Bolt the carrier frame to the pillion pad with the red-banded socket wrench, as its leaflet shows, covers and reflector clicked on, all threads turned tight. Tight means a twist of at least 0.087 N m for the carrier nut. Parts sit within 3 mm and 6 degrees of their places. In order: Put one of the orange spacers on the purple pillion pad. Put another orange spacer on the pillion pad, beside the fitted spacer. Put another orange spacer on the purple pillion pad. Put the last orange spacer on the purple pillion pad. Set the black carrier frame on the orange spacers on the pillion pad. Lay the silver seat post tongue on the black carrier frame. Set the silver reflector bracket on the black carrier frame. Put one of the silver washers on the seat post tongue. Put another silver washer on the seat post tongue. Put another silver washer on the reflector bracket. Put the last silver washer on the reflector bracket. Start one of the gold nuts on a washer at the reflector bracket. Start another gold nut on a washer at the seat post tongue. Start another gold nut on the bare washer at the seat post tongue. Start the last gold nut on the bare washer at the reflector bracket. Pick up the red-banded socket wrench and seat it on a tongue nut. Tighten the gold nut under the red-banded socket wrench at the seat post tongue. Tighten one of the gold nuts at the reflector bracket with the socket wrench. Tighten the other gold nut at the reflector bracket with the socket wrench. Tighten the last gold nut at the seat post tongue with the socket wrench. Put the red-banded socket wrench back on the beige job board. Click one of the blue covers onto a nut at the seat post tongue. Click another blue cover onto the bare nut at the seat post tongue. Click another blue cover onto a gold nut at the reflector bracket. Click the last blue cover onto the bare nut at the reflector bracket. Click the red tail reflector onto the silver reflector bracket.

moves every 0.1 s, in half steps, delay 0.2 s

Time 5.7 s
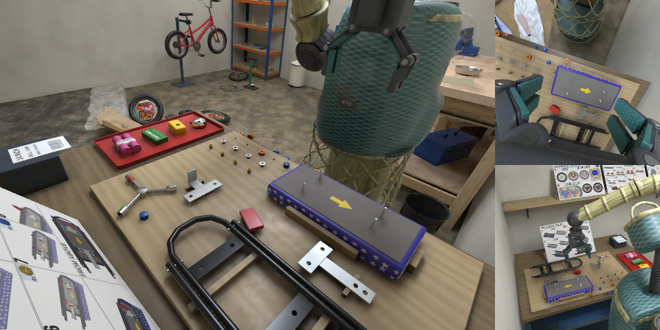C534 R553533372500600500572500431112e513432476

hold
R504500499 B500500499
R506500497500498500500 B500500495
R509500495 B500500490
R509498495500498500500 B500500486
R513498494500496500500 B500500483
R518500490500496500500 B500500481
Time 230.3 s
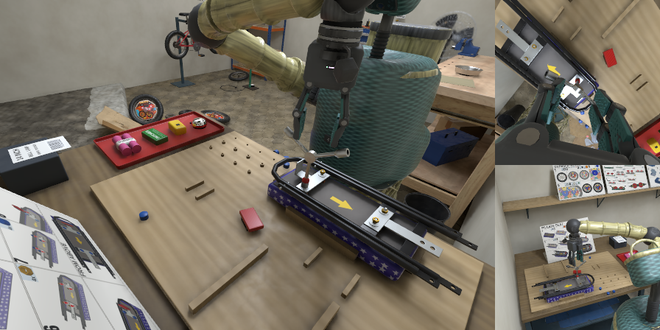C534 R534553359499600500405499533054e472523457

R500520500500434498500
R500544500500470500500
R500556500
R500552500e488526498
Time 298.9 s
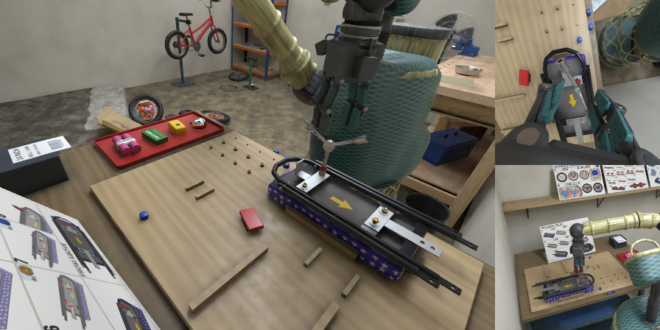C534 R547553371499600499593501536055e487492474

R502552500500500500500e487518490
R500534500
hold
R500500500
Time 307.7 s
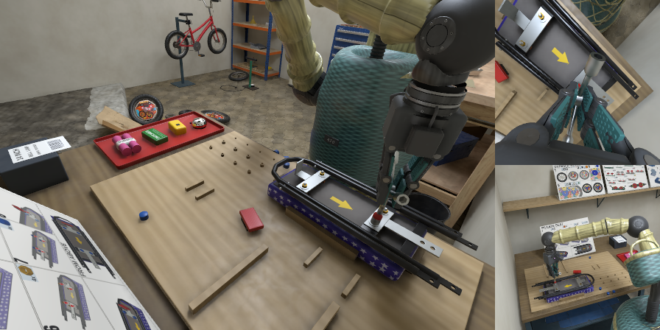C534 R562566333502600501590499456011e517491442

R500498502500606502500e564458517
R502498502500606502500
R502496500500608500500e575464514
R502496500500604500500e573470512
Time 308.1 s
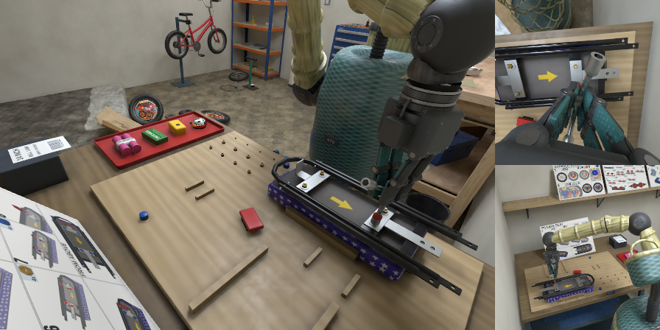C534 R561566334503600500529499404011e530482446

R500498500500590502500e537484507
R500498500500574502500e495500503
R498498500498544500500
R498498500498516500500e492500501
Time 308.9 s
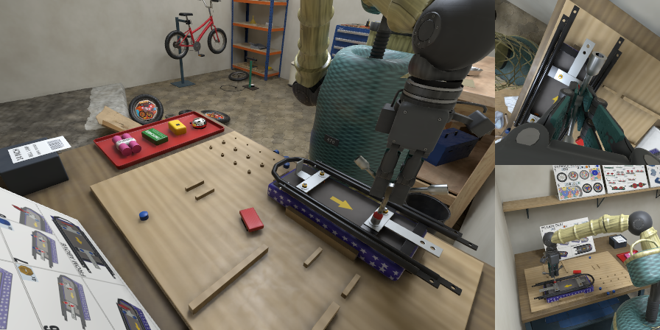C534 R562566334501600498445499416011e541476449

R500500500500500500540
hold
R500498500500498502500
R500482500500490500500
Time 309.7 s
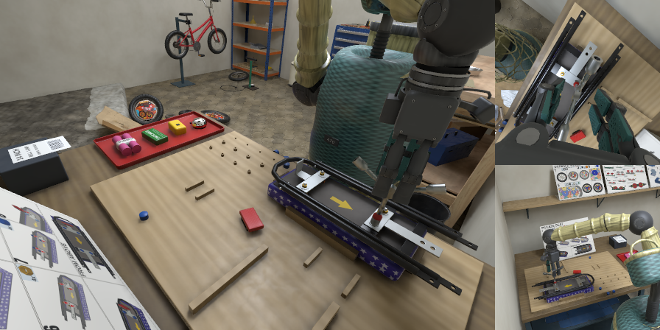C534 R562560334501600498458499409055e540476450

R500478500502398502500e437534485
R502488500502394502500e442536482
R502498498500392500500e444540480
R500502498500392500500e446542480
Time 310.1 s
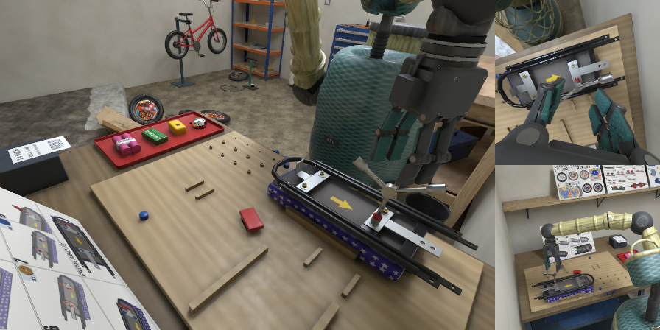C534 R562553334501600499518499402055e528481448

R500502500500392502500
R502502500500392502500e454544481
R502502500500392500500
R498502500500392498500e458548480
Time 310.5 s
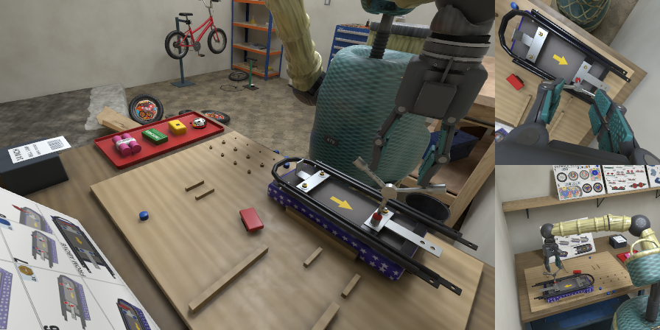C534 R562553334500600500590500457055e516490444

R502500500500392500500e461548478
R502500500500392500500
R502502500500392500500e471544480
R502502502500392500500
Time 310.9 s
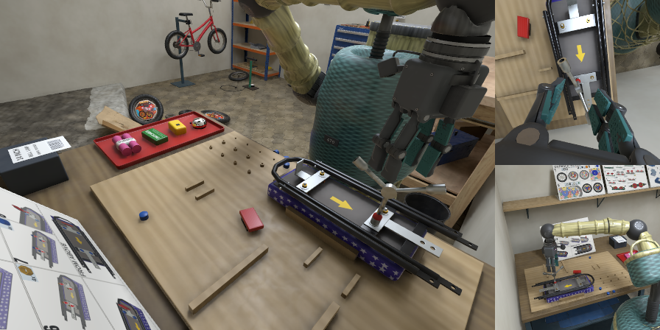C534 R562553334500600500596500528055e507500440

R500502500500392500500e476544481
R500500500500392500500
R500502500500392500500e480544481
R502500500500394498500
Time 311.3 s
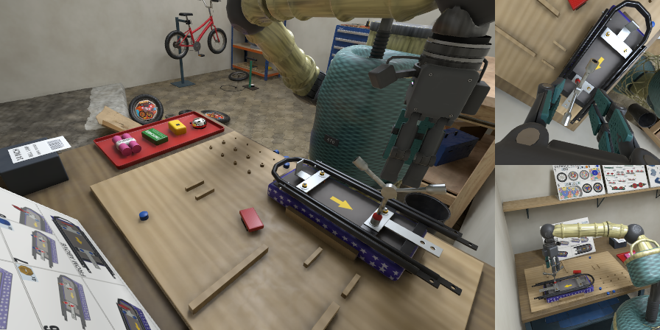C534 R562553334500600500534500594055e501510436

R500500500500396498500e486542482
R500500500500396500500e488540482
R502502500500396500500e490538482
R502500500500398500500e492534483
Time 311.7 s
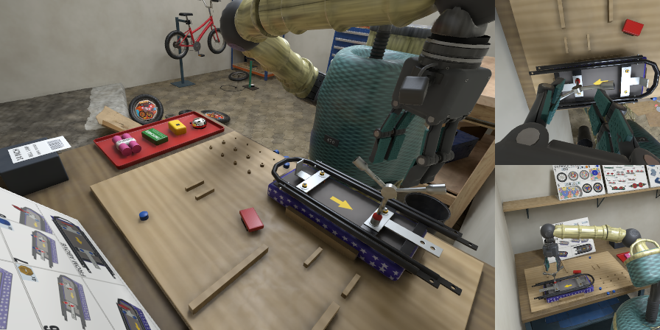C534 R562553334501600500455501589055e497519432

R502500500500398500500
R500502500500396500500e496532485
R500500502500396500500e494536485
R500502500500402498500e498508498
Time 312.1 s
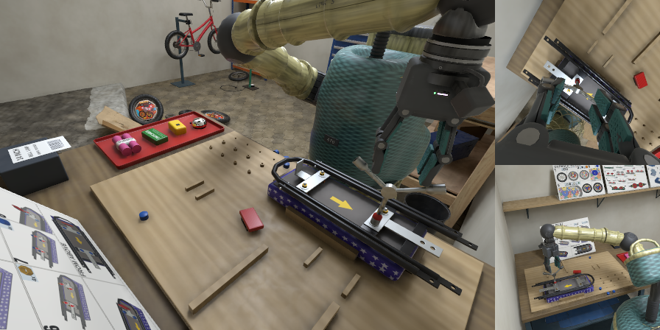C534 R562553334500600500405500531055e495526428

R500506500500410500500e504466517
R502518502498434500500e500474514
R500542500498470500500
R498556498
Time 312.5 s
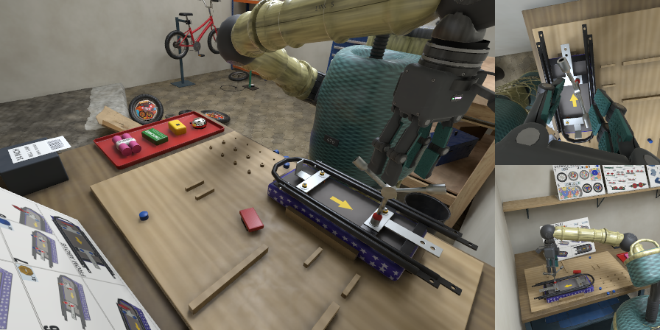C534 R562554334500600500408500461055e495527428

R500552500
R502536500
hold
hold
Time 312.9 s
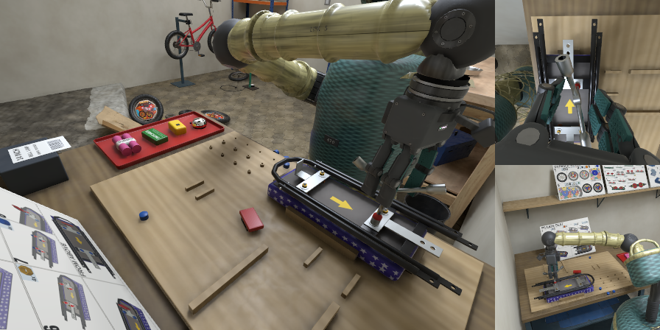C534 R562565334500600499411500454055e493530429

hold
R500500502
R500500500500518500460e500502498
R500500500502546500460
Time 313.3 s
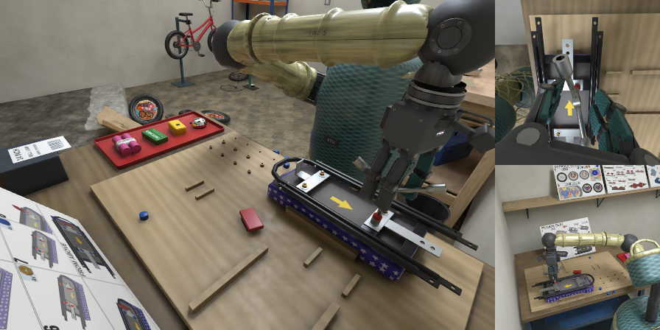C534 R562566334500600499411500454055e492530429

R502500500502572500460e507476509
R502498500500592500475e506470513
R500498500500600500500
R498498500500602502500e510462516
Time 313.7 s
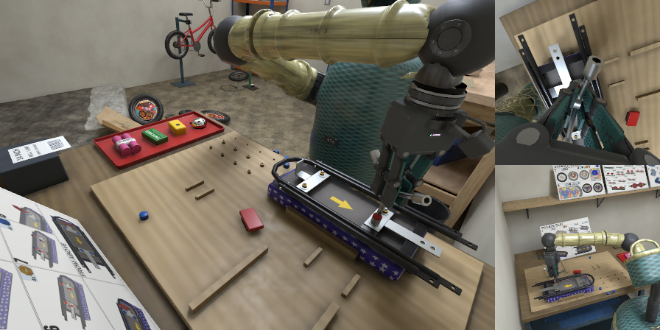C534 R562566334500600500400500494012e493528429

R500498500500604502497
R500498500500604500500e514460516
R500498500500606500500e516460516
R500498500500608502500e522458517
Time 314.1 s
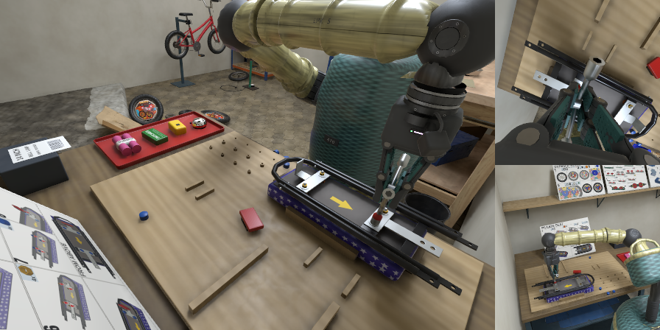C534 R562566334500600500426500567011e496520433

R500498500500608502500
R500498500500606502500e528452518
R500498500500608502500
R500498500500610500500e534452517
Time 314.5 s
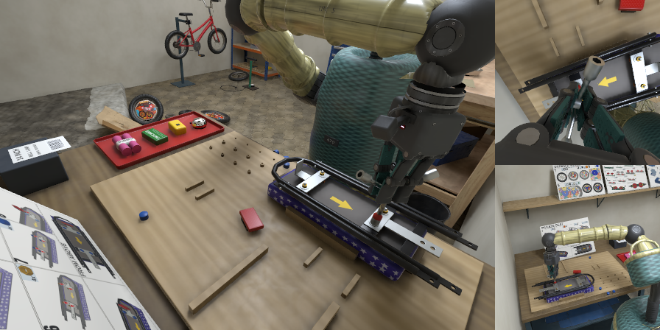C534 R562566334500600500488500599011e500510436

R500496500500610500500e536456515
R500496500500610502500
R502498500500612502500e548450517
R502498500500614500500
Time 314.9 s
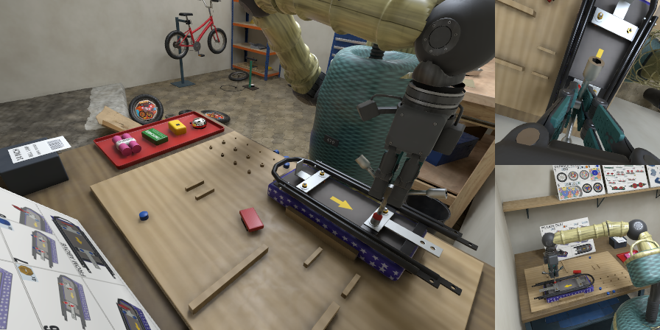C534 R562566334501600500566500575011e507500440

R500498500500612500500e554454516
R500496500500612500500
R500496500500612500500e565456513
R500496500500612500500
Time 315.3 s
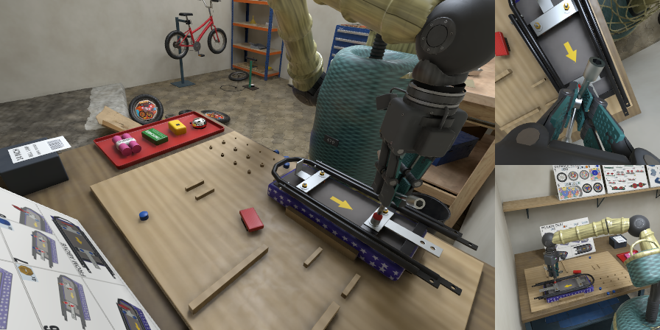C534 R562566334501600500600499498011e519489444

R500498500500610502500e571462510
R502498500500602502500
R500498498500592500500e562476507
R500498500500588500500e532490502
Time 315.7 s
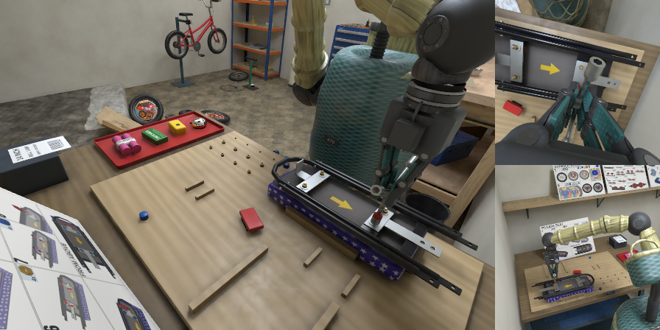C534 R562566334500600500556500417011e533480447

R500498500500586500500e508498501
R500498500500586500500e502498500
R500498500500582500500e502498500
R500500500500576500500e494502501
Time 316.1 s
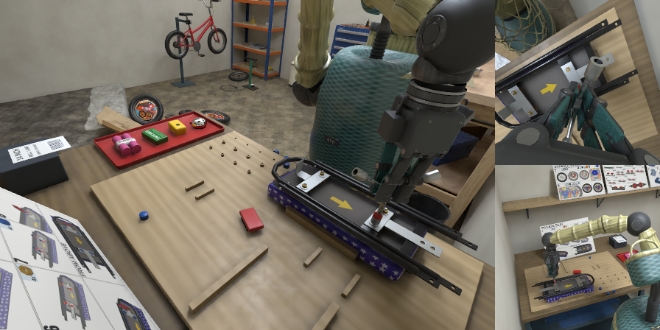C534 R562566334501600500491500400011e541477448

R500500500500554500500e494502501
R500500500500524500500
hold
hold
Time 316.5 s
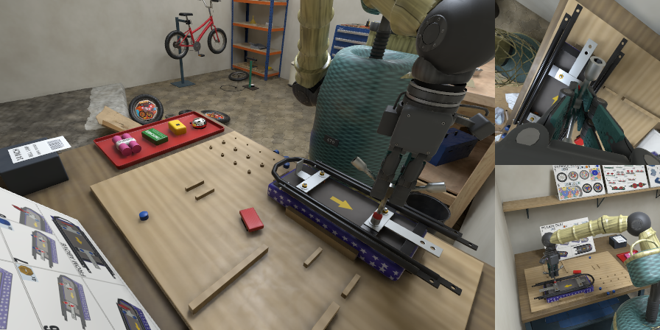C534 R562566334501600500446501416011e541477447

R500498500498500500540
R500498500498500500540
R500498500500500500540
R500500500500500500527
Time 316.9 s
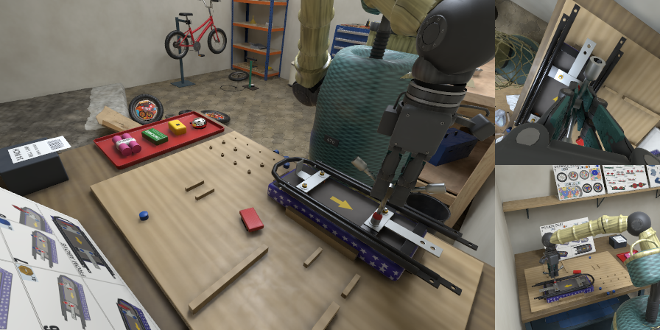C534 R562566334500600500445500416012e542477448

hold
R500486500500492500500
R500466500500482500500
R502452500500460500500e471504506
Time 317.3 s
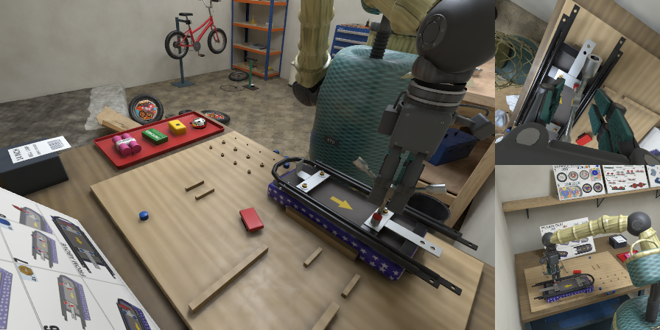C534 R562566334500600500446500416054e542477448

R502450502500432500500e453512502
R498460500500412500500e444520496
R500474500500400500500e439530491
R500486500500394500500e439536487
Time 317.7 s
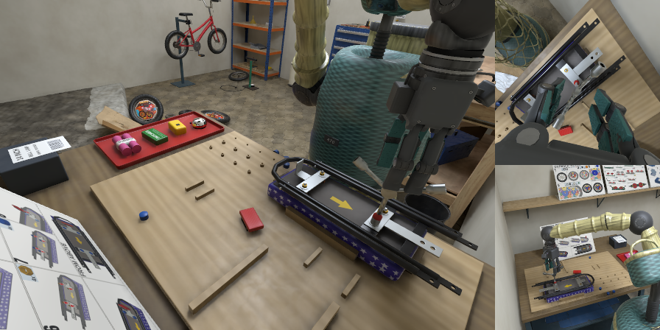C534 R562556334500600499483500401054e536478449

R500496500502392500500e442540484
R500500500500392500500
R500502500500392500500e446542482
R502502502500392500500
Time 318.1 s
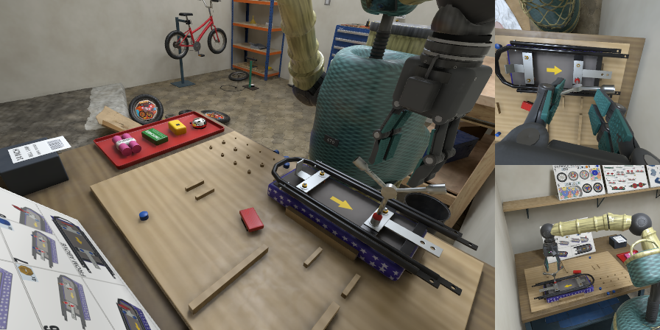C534 R562553334500600500560500420054e522485446

R500502500500394500500e454546479
R502500500500394500500
R500500500500392500500e463548479
R500500500500392500500
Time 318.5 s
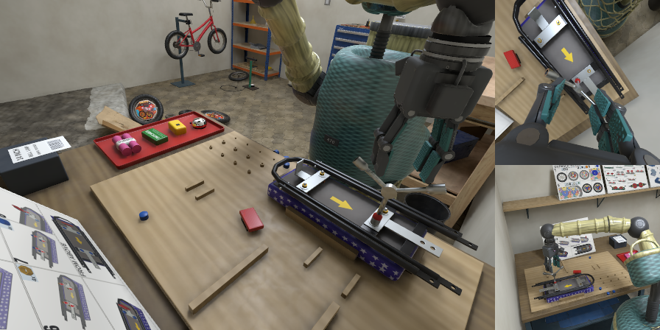C534 R562553334500600500600500491054e511494442

R500502500500392500500e469546479
R502500500500392500500
R502502500500392500500e477546479
R502502500500392500500
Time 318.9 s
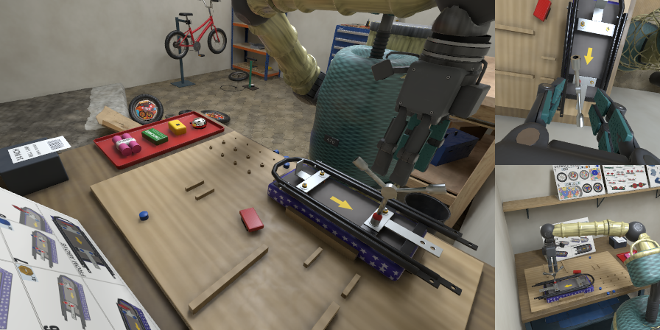C534 R562553334500600500574500567054e504505438

R500502500500394500500e480542481
R500500502500396500500
R500502502500398500500e486540482
R500500500500398500500
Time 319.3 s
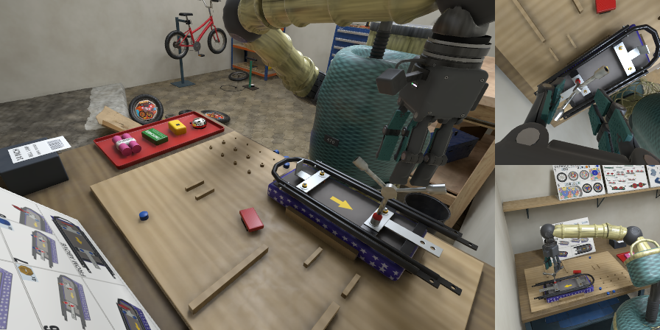C534 R562553334500600499501501600054e499514434

R500500498500398500500e491538481
R502500500500398500500
R502502500500396500500e494536483
R502500500500396500500
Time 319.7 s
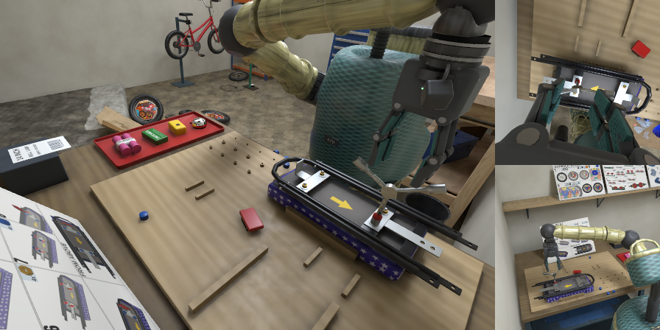C534 R562553334500600499429501571054e496522430

R502500500500398498500e496534483
R500500502500400500500
R498506500500406500500e501482508
R500512500500422500500e503462519
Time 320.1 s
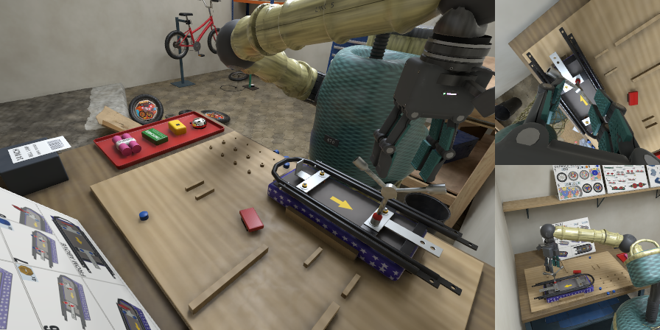C534 R562553334501600500400501499054e495530427

R502530502500456500500
R500552500
R498556498
R500546500
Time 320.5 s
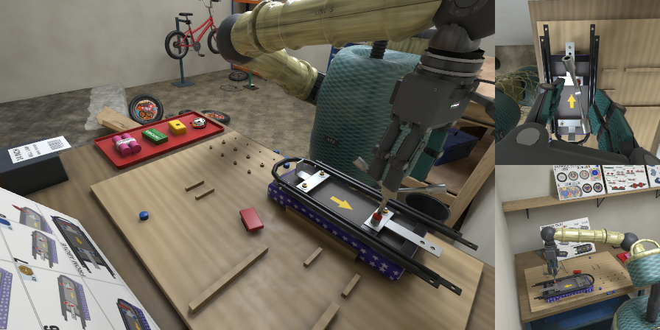C534 R562558334500600500411500454054e495527429

R502524500
hold
hold
hold
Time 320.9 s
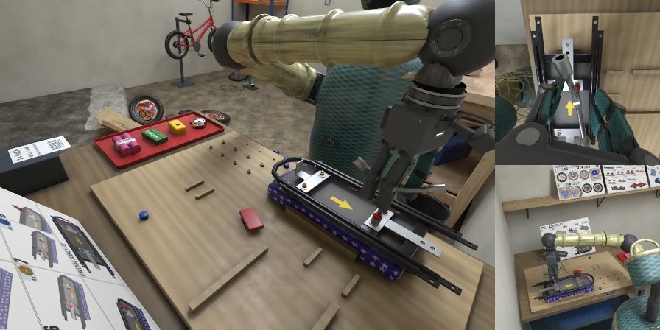C534 R562566334500600500411500455054e492531428

hold
R500500500500530500460e500498502
R500500500500564500460
R500500500500586500460e505474511
R500498502500596500468
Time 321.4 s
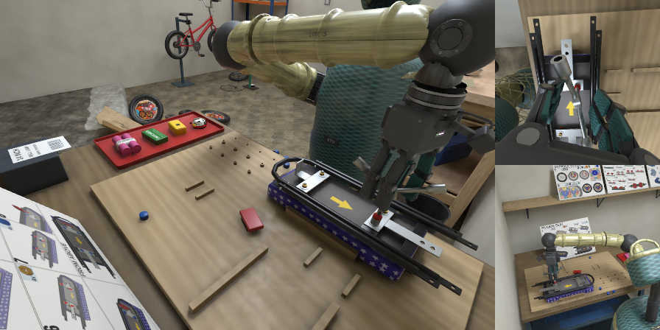C534 R562566334500600500407500463054e492531428

R500500500500600502500e510464514
R500500500500602502500
R500498500500604500500e514462514
R500498500500606500500
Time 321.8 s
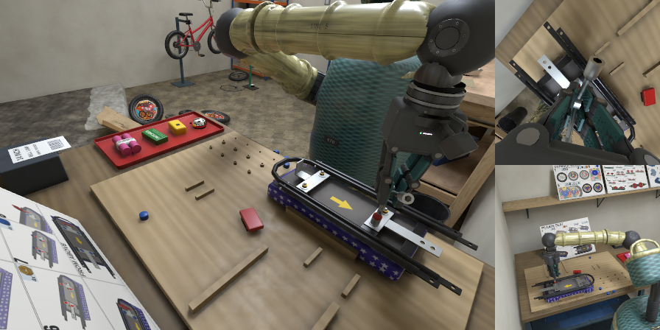C534 R562566334500600500405500533011e494523431

R500498500500606500500e518458515
R500498500500608502500
R500498500500608500500e524456515
R500498500500606500500
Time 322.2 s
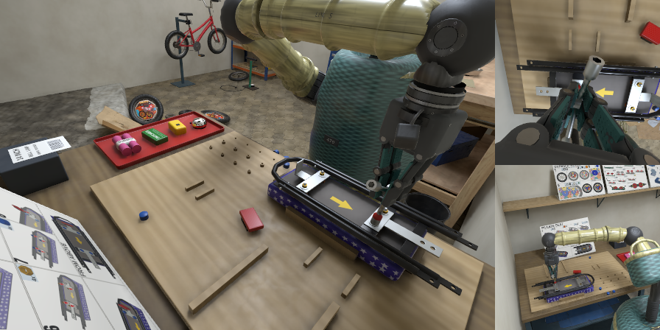C534 R562566334500600500449500586011e498514435

R500498500500606500500e530456516
R500498500500610502500
R500498500502612502500e540452516
R500498500502614500500
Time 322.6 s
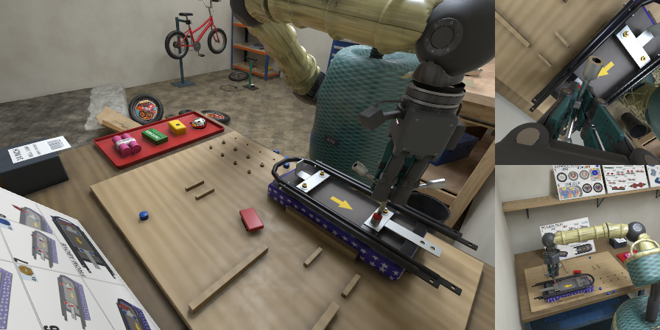C534 R562566334501600500539500592011e504504438

R500498500500612500500e548452517
R502496500500612502500
R502496500500612502500e556454516
R502498500500612500500
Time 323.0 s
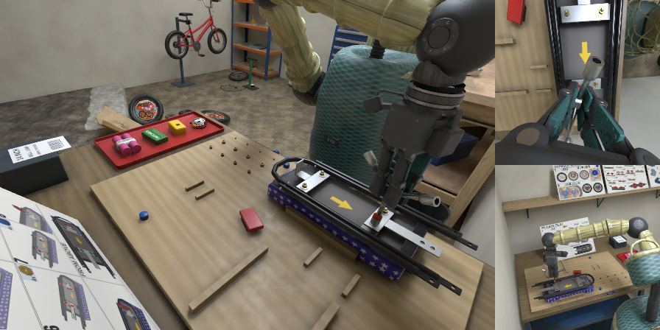C534 R562566334501600500595499530011e513493442

R500498500500612500500
R500498500500612502500e571460514
R500498498500608502500
R500498500500598500500
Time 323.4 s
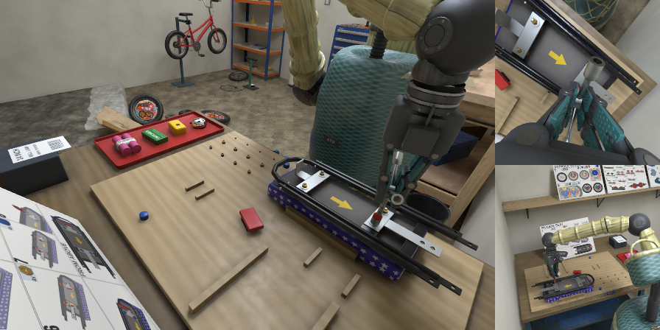C534 R562566334501600500585499447011e527483446

R500496500500590500500e551478507
R500496500500586500500e520492503
R500498500500584500500e502498502
R500500500500584500500e496500501
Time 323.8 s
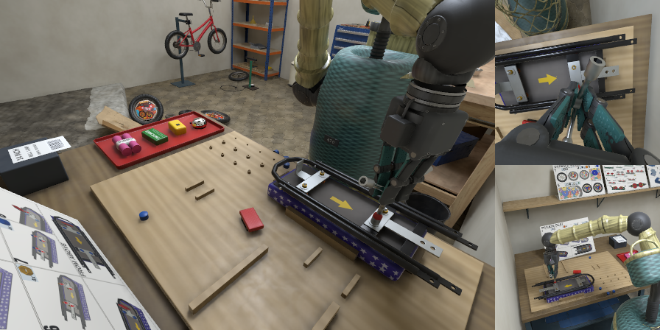C534 R562566334501600500524500403011e541477447

R500500500500580502500e504498501
R500500500500568500500e496502499
R500500500500538500500e490504501
R500498500500512500500
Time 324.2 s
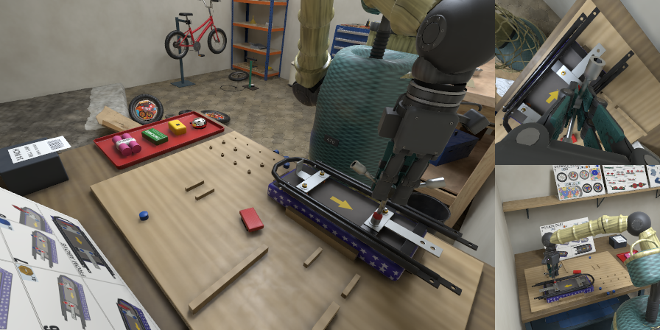C534 R562566334500600500461500408011e542477448

hold
hold
R500500500
R500500500500500500540
